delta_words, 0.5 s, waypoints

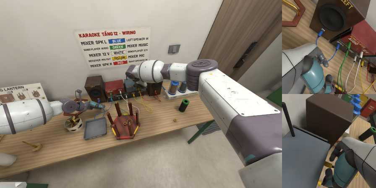R -19 622 673, -28 96 7, 95 26 17, 14, tips 24 34 133, 26 82 135, 9 54 93. L -293 620 472, 91 41 12, 40 -71 -58, 15, tips 24 -33 133, 26 -83 135, 9 -54 93. Base. Head 0 45. Camera 741, 0 71 71, 100 0 0

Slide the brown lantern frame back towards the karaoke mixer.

R right 21 up 32 near 50t500500500i500500500m499501499 L right 0t500500500i499500500m500500500 B500500500 E500500
